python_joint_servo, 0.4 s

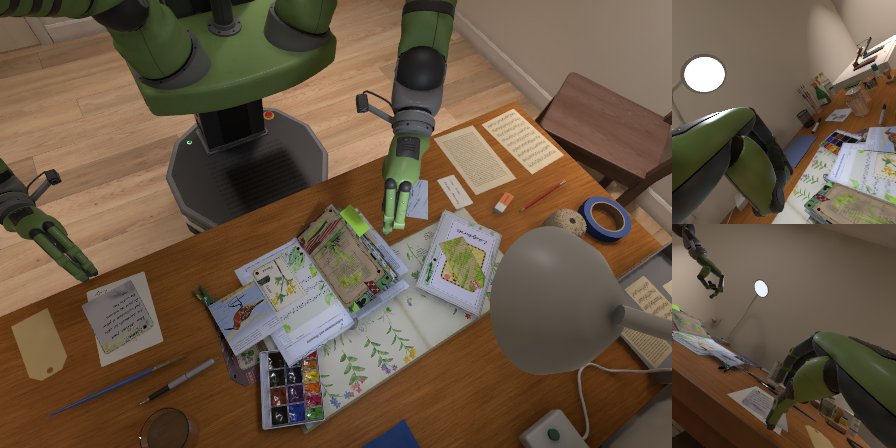R joints 30 39 -36 125 -72 -99 8, 502 -484 51, 76 26 -60, 57 19 80, 42, tips 14 9 146, 23 65 144, 6 66 144. L joints -15 35 0 104 -35 -16 4, 731 -15 196, 41 -26 -87, -67 56 -48, 0, tips 22 -48 92, 15 -41 143, 7 -34 81. Torso joints 364. Camera 918 -281 734, -37 32 -87, 50 86 10
right.servo_j([0.522, 0.681, -0.621, 2.178, -1.254, -1.721, 0.131])
right.gripper.move(0.042)
right.move_thumb(0.014, 0.009, 0.146)
right.move_index(0.023, 0.065, 0.144)
right.move_middle(0.006, 0.066, 0.144)
left.servo_j([-0.270, 0.607, 0.006, 1.815, -0.606, -0.288, 0.065])
left.gripper.move(0.000)
left.move_thumb(0.022, -0.048, 0.092)
left.move_index(0.015, -0.041, 0.143)
left.move_middle(0.007, -0.034, 0.081)
torso.move(0.364)

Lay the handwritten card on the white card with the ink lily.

right.servo_j([0.408, 0.503, -0.688, 2.262, -1.281, -1.525, 0.207])
right.gripper.move(0.048)
right.move_thumb(0.015, 0.008, 0.146)
right.move_index(0.023, 0.073, 0.144)
right.move_middle(0.006, 0.073, 0.144)
left.move_index(0.015, -0.041, 0.144)
left.move_middle(0.006, -0.034, 0.081)
